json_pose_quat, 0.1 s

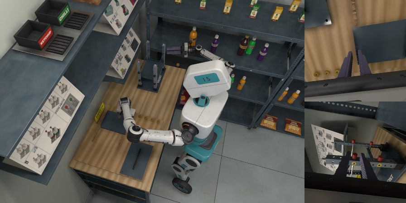R 570 -465 216, 86 50 -9, -9 -2 -100, 32. L 515 224 95, 0 0 -100, 97 24 0, 18. Base. Camera -130 882 1727, 30 -46 -83, -85 -53 -1
{"right": {"position": [0.570, -0.465, 0.216], "rotation": [0.590, -0.634, 0.375, -0.330], "gripper": 0.032}, "left": {"position": [0.515, 0.224, 0.095], "rotation": [0.001, -0.617, -0.787, 0.001], "gripper": 0.018}, "base": [0.000, 0.000, 0.000]}

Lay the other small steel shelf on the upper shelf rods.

{"left": {"position": [0.515, 0.224, 0.089]}}
